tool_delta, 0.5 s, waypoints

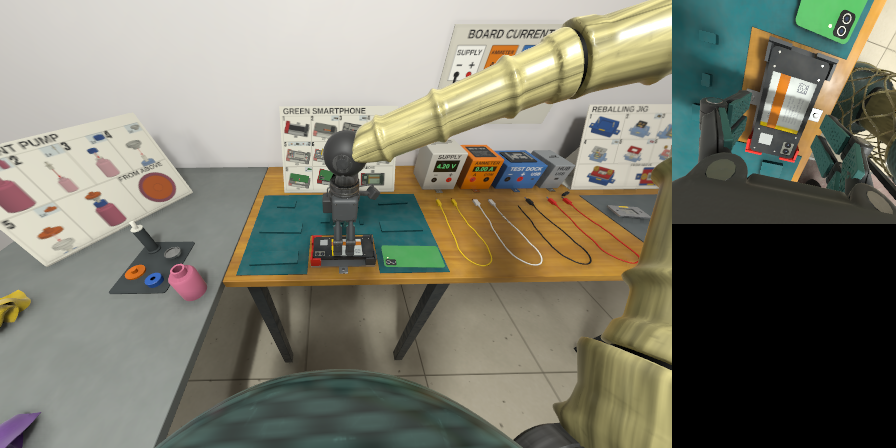R 18 428 410, 0 100 0, 2 0 -100, 88. Head -3 43. Camera 1320, 0 68 73, 100 0 0

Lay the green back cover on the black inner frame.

R520502502500500501500
